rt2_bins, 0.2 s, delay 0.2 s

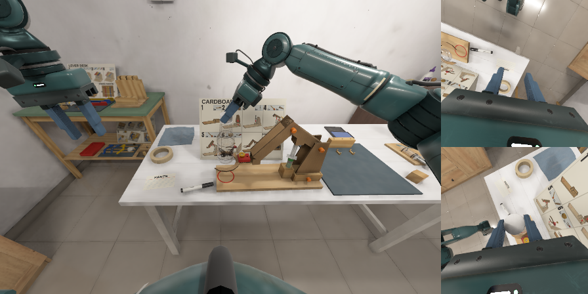R 542 -18 309, 10 56 -82, 98 -20 -1, 40. L 399 302 339, 0 -8 -100, -16 98 -7, 44. Base. Head 0 38. Camera 116 0 517, 79 0 -62, 0 -100 0

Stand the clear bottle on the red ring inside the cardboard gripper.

0 130 128 106 128 128 128 186 128 128 128 128 128 128 152 128 128 128 128 128
